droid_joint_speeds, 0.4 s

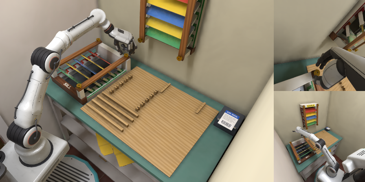R joints 2 36 58 -61 80 46, 802 -151 161, 3 -6 -100, 47 -88 7, 37, tips 21 37 177, 34 96 178, 9 95 178, -14 58 93, -30 55 85. Torso joints 347. Base. Camera -261 -710 1034, 64 28 -72, 42 -91 2

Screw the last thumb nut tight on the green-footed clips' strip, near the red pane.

[-0.06, -0.35, 0.18, 0.17, -0.02, -0.40, 0.73, 0.000, 0.000, 0.000, 0.000, 0.000, 0.000, 0.000, 0.000, 0.000, 0.000, -0.003, 0.003, 0.000, 0.000, 0.000, 0.000, 0.000, 0.000, 0.000]
